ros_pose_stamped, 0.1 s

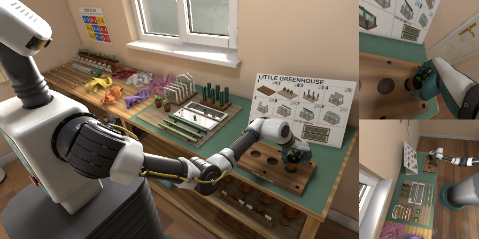R 619 -449 844, -1 -5 -100, 85 -53 1, 43, tips 15 15 124, 21 73 125, 4 74 125, -12 67 122, -28 69 109. Base. Camera -115 -582 1555, 58 58 -58, 63 -76 -13
pose: {position: {x: 0.6189, y: -0.4494, z: 0.8437}, orientation: {x: 0.873, y: 0.487, z: -0.019, w: 0.019}}
gripper: {position: 0.0430}
thumb: {thumb_x: 0.0153, thumb_y: 0.0151, thumb_z: 0.1244}
index: {index_x: 0.0214, index_y: 0.0725, index_z: 0.1254}
middle: {middle_x: 0.0038, middle_y: 0.0736, middle_z: 0.1254}
ring: {ring_x: -0.0124, ring_y: 0.0670, ring_z: 0.1217}
little: {little_x: -0.0278, little_y: 0.0694, little_z: 0.1091}
base: {forward: 0.0000, left: 0.0000, turn_left: 0.000}

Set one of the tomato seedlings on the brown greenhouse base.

pose: {position: {x: 0.6195, y: -0.4491, z: 0.8406}, orientation: {x: 0.873, y: 0.486, z: -0.019, w: 0.019}}
gripper: {position: 0.0280}
thumb: {thumb_x: 0.0159, thumb_y: 0.0241, thumb_z: 0.1236}
index: {index_x: 0.0211, index_y: 0.0676, index_z: 0.1244}
middle: {middle_x: 0.0040, middle_y: 0.0692, middle_z: 0.1244}
little: {little_x: -0.0277, little_y: 0.0700, little_z: 0.1091}
base: {forward: -0.0002, left: -0.0002, turn_left: -0.001}
